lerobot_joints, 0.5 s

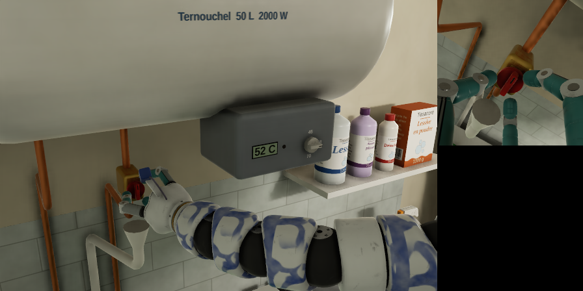R joints -69 26 8 1 92 14 6, 857 536 1411, 98 18 -7, 18 -98 0, 36, tips 0 -26 147, 22 13 146, -22 13 147. Torso joints 873. Camera 150 742 1742, 84 -45 -31, -48 -88 -1
{"j1.pos": -68.9, "j2.pos": 26.1, "j3.pos": 7.7, "j4.pos": 1.2, "j5.pos": 91.6, "j6.pos": 14.4, "j7.pos": 5.5, "grip.pos": 25, "thumb_x.pos": 0.0, "thumb_y.pos": -26.0, "thumb_z.pos": 146.6, "index_x.pos": 22.3, "index_y.pos": 13.1, "index_z.pos": 146.0, "middle_x.pos": -22.3, "middle_y.pos": 13.0, "middle_z.pos": 146.7, "t1.pos": 872.9}

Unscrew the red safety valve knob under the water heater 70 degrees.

{"j1.pos": -68.4, "j2.pos": 26.1, "j3.pos": 7.4, "j4.pos": 1.2, "j5.pos": 91.4, "j6.pos": 14.4, "j7.pos": 5.7, "grip.pos": 25, "thumb_x.pos": 0.0, "thumb_y.pos": -25.8, "thumb_z.pos": 146.2, "index_x.pos": 22.5, "index_y.pos": 13.2, "index_z.pos": 146.1, "middle_x.pos": -22.6, "middle_y.pos": 12.7, "middle_z.pos": 146.1, "t1.pos": 872.9}
